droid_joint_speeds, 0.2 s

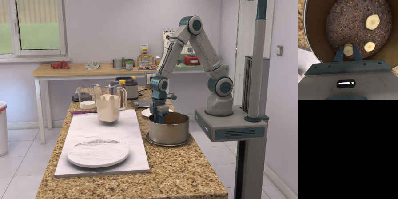R joints -9 25 18 123 -14 34 12, 434 168 63, 0 0 -100, -42 91 0, 29. Torso joints 598. Base. Camera 695 1783 669, -12 -95 -27, -99 13 -1

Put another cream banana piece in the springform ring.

[-0.05, 0.11, -0.06, 0.02, -0.07, -0.13, 0.06, 0.77, 0.000, 0.000, 0.000, 0.00]
